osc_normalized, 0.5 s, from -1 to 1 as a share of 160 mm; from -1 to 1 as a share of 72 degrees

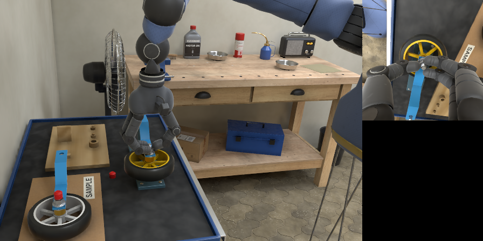R 737 -134 90, 0 0 -100, 99 12 0, 6, tips 0 -17 158, 15 12 159, -15 12 159. Camera 910 666 531, -27 -87 -40, -96 28 5

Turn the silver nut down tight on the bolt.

[0.002, -0.002, 0.000, -0.001, 0.001, 0.527, 0.75, 0.000, -0.023, 0.007, 0.000, 0.036, 0.006, 0.000, 0.045, 0.006]
